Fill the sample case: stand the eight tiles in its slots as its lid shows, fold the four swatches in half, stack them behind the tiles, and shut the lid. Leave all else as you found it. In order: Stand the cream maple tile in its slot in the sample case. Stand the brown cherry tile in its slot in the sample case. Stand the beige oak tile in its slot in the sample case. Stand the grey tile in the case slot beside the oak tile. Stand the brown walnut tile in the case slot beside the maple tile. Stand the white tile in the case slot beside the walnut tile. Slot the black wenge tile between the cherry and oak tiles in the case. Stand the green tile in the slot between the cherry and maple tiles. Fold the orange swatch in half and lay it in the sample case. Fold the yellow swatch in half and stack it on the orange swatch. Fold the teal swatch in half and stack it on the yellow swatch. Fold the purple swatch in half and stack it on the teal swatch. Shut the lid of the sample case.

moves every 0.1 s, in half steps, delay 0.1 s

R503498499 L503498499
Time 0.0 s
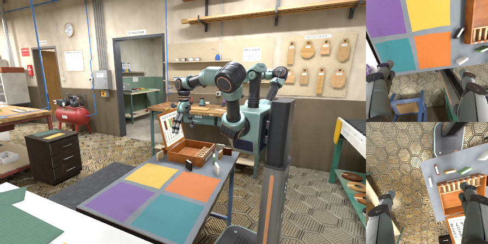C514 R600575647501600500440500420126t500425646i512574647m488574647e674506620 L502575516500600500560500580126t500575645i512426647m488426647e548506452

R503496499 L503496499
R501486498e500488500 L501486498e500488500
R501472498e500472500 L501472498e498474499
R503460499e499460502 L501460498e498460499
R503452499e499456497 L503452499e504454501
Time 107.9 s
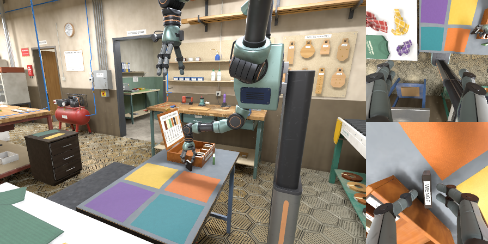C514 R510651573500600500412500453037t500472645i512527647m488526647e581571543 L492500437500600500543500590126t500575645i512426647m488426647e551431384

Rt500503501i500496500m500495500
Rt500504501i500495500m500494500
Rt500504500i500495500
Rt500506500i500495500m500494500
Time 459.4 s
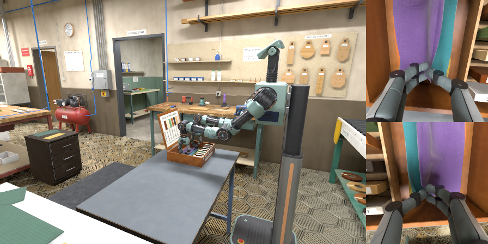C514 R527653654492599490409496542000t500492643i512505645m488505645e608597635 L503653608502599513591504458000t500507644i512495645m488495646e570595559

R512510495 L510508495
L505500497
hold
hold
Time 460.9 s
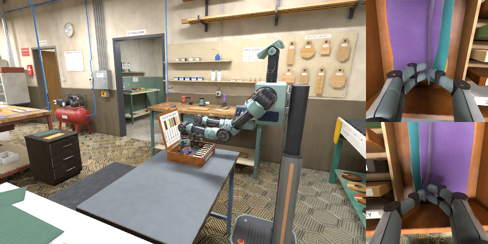C514 R529655653493599489409498542016t500482645i512516646m488516646e609598635 L504655608504599512591502458016t500517645i512484646m488485646e570595559

Lm500494500
hold
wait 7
R503496499
hold
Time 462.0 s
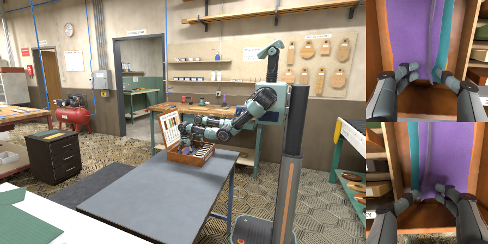C514 R529655653493599489409498542031t500475645i512524647m488524647e609598635 L504655608504599512591502458032t500525645i512476647m488476646e570595559

L503496499
R503496499
R503494499 L505494497
R505492497 L505494497
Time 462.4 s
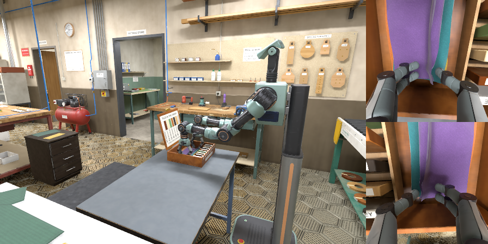C514 R529654653493599489409498542031t500475645i512524647m488524647e609598635 L504654608504599512591502458032t500525645i512476647m488476646e570595559

R508492496 L508492496
R508492496 L508490496
R508488496 L508488496
R505484497 L504482499
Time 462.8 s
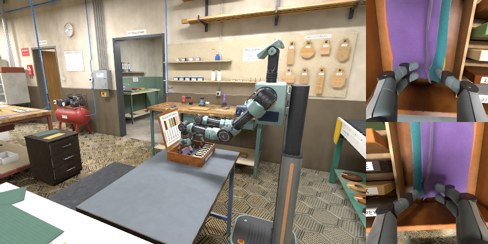C514 R530653653493599489409498542031t500475645i512524647m488524647e610599634 L505653607504599512591502458032t500525645i512476647m488476646e572596558

R503478499 L504478499
R503476499 L503474499
R503480499 L503480499
hold
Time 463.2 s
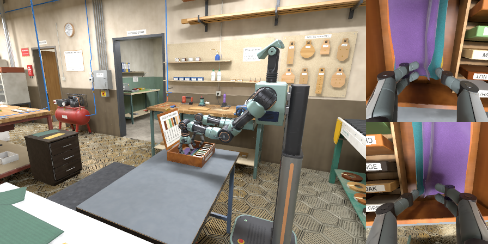C514 R530649653493599489409498542031t500475645i512524647m488524647e610598633 L506649607504599512591502458032t500525645i512476647m488476646e572596559

hold
hold
hold
R496498492497500501500t500503500i500496500m500496500 L503500505503500499500t500497500i500504500m500503500
R490500484495500503500t500502499i500497499m500497499 L505500510507500498500t500498500i500502500m500501500
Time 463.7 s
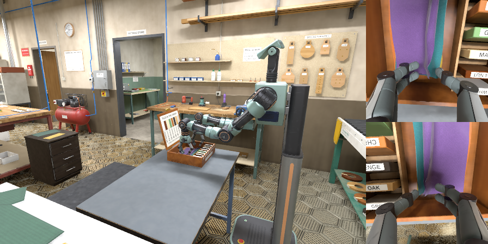C514 R530649652493599489409498542031t500476645i512523647m488523647e609598633 L506649608504599512591501458031t500525645i512477647m488476646e572596559

R488502479492500504500t500506498i500494498m500494498 L506502513508500496500t500494499i500505499m500505499
R487502481492500504500t500501500i500499500m500499500 L506502513508500496500t500499500i500501500m500501500
R487500481492500504500t500504499i500496499m500496499 L508500513508500496500t500495499i500505499m500504499
R489500482492500506500t500499502i500501501m500501501 L508502513509500497500t500500501i500500501m500501500
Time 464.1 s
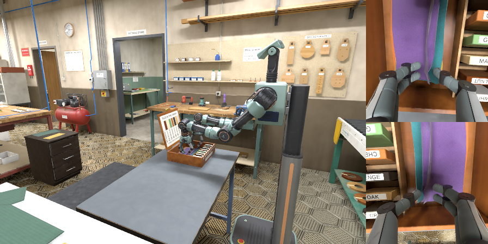C514 R527649648491598484409499542023t500479644i512520646m488520646e608597633 L507649611507598518591501458024t500521645i512480646m488479646e571596559

R490502480492500506500t500502500i500498500m500498500 L508502513509500497500t500496499i500503499m500503499
R490502480492500504500t500499501i500501501m500501501 L506502513508500496500t500501501i500499501m500500501
R487500481492500504500 L506500513508500496500i500499500
R488500484492500504500 L506500513508500496500m500499501
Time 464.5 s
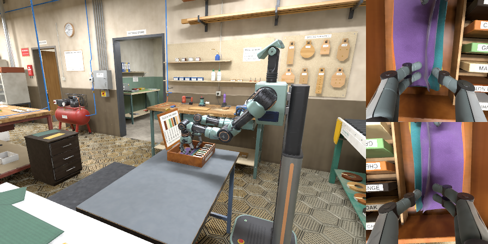C514 R524650644488597478409498542022t500480645i512519646m488519647e607596633 L508650614509597524591501458022t500520645i512481647m488480646e571595558

R495500490495500503500 Lt500501500
hold
R503498499 L503498499
hold
Rt500504500i500496500m500496500 Lt500496500i500504500m500504500
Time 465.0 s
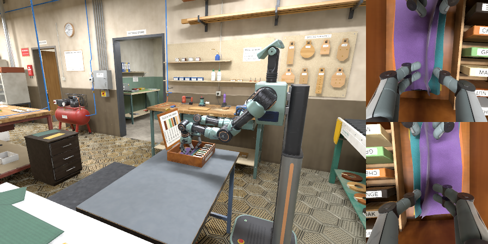C514 R523650643487596476409498542023t500479645i512520647m488520647e607596633 L509650615510596525591501458024t500521645i512480647m488480647e571595558

R501500498t500502499i500498499m500498499 L502500501t500497499i500502499m500502499
R501504496497500501500t500506498i500495498m500495498 L502502501t500497500i500503500m500503500
R499504496t500501500i500499500m500499500 L502502501t500497499i500502499m500502499
R501504498497500501500t500504499i500497499m500497499 L502502501t500494498i500505499m500505499
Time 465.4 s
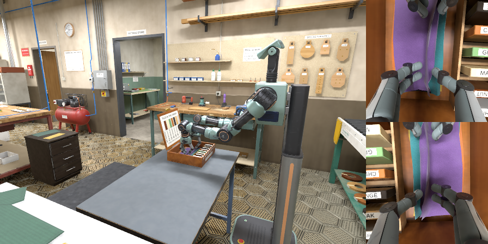C514 R523651643486596475410498543014t500484644i512516645m488516645e607596634 L509651615510596525591501458017t500517645i512483646m488483646e571595558

R499502497t500506498i500495499m500495499 L502504501t500499500i500501500m500501500
R499504496497500501500t500499500i500500501m500500501 L503504499t500497499i500503499m500503499
R499504496t500502500i500498500m500498500 L503506499t500501501i500499501m500499501
R501506498t500497502i500502501m500501501 L503506499t500502501
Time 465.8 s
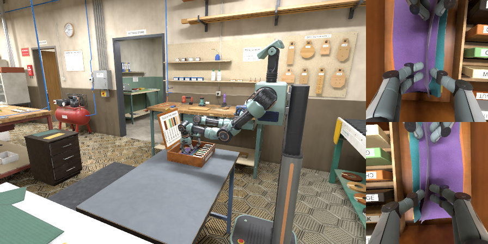C514 R522653642486595473410498543011t500486644i512514646m488514646e607596634 L509652615510596525591501458011t500514644i512486646m488486646e571595558

R500506500t500503500i500498499m500497499 L502508501
R500508500t500497502i500502501m500502501 L502508501
R500508500 L500508500
R498506499t500497501 L500506500
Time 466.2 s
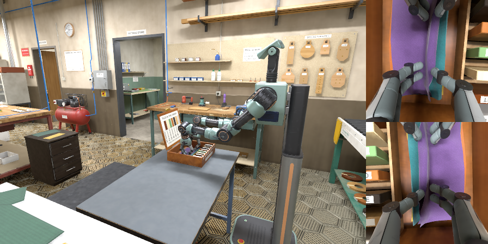C514 R522655642486595473410498543012t500485645i512515646m488514646e607596634 L508655615511596525591501458015t500516645i512484647m488484647e570595558

R498506499 L500506500
R500506500 L500506500
hold
hold
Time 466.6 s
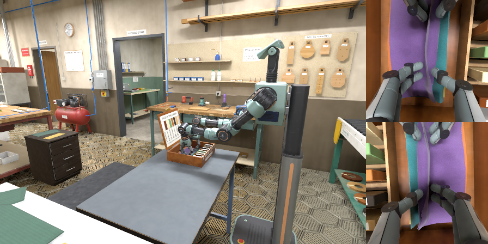C514 R521656642486595474410498543014t500484645i512515647m488515647e606595635 L508656616510596525591501458015t500516645i512484647m488484647e570595558

hold
R503498499
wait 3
Rt500505500i500495500m500495500 Lt500496500i500505500m500505500
hold
Rt500505500i500495500m500495500 Lt500496500i500505500m500505500
Rt500505500i500494500m500494500 Lt500496500i500505500m500505500
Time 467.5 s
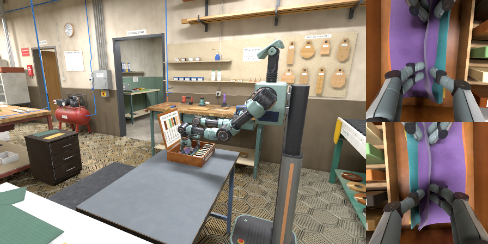C514 R521656642486595474410498543006t500488645i512511647m488511647e606595635 L508656616510596525591501458007t500513645i512489647m488489647e570595558

Rt500505500i500495500m500495500 Lt500496500i500505500m500505500
Rt500505500i500494500m500494500 Lt500496500i500505500m500505500
Rt500505500i500494500m500494500 Lt500496500i500505500m500505500
Rt500505500i500494500m500494500 Lt500496500i500505500m500505500
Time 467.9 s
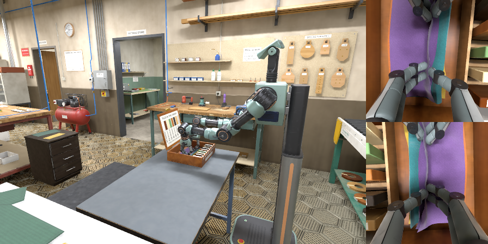C514 R521656642486595474410498543000t500492646i512506647m488506648e606595635 L508656616510596525591501458000t500509645i512494647m488494647e570595558

Rt500506499i500494499m500494499 Lt500495500i500506500m500506500
Rt500506497i500495497m500494497
Rt500511495i500491496m500490496 Lt500498499i500503499m500503499
Rt500515493i500488494m500487494 Lt500492497i500507497m500508497
Lt500488494i500510495m500511495
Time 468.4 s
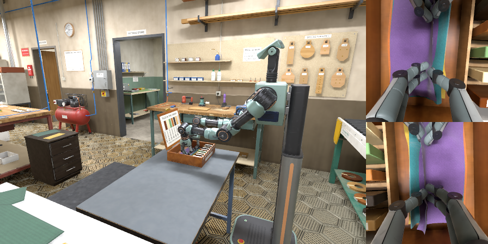C514 R521656642486595474410498543000t500493647i512505648m488505648e606595635 L508656616510596525591501458000t500508646i512497648m488496648e570595558

Ri500488495 Lt500485493i500512494m500512494
hold
Li500511495
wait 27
R502494501 L503494499
R502488501 L503488499
R502486501 L503486499
R503486499 L503486499
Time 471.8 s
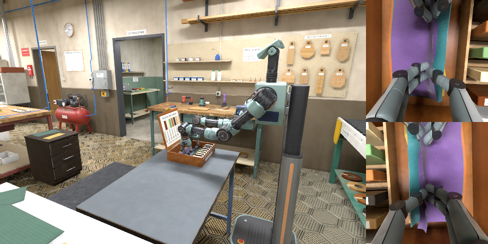C514 R521655642486595474410498543000t500493647i512505648m488505648e606595635 L508654616510596525591501458000t500508646i512497648m488496648e570595558

R503486499 L503486499
R503486499 L503486499
R502486501 L503486499502502501500
R502486501 L503486497
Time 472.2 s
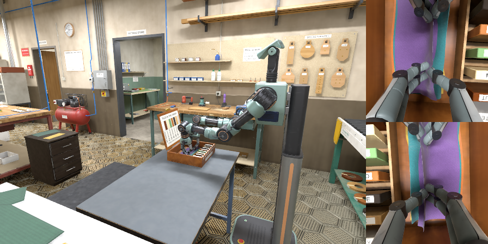C514 R521652642486595474410498543000t500493647i512505648m488505648e606595635 L508652616510596526591502458000t500508646i512497648m488496648e570595559

R502486501 L503486497
R503486499 L503486499
R503486499 L503488499
R502486501 L501486498
